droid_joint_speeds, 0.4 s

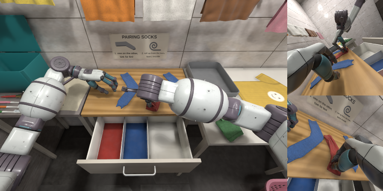R joints 81 33 -73 121 26 -103 90, 641 -35 874, 0 1 -100, 95 -31 0, 0, tips 20 45 155, 30 64 155, 5 62 155. L joints 56 33 -16 86 103 -87 -69, 708 187 901, 0 -50 -86, 0 86 -50, 36, tips 21 -30 154, 30 -86 155, 6 -86 155. Torso joints 453. Base. Head 0 48. Camera 209 0 1408, 67 0 -74, 0 -100 0

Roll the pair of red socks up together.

[-0.02, -0.01, -0.21, 0.10, -0.51, -0.05, 0.10, 1.00, 0.000, 0.000, 0.000, 0.000, 0.000, 0.000, 0.000, 0.000, 0.000, 0.00, 0.00, 0.00, 0.00, 0.00, 0.00, 0.00, 0.69, 0.000, 0.000, 0.000, 0.000, 0.000, 0.000, 0.000, 0.000, 0.000, 0.000, 0.000, 0.000, 0.000, 0.00, 0.00]
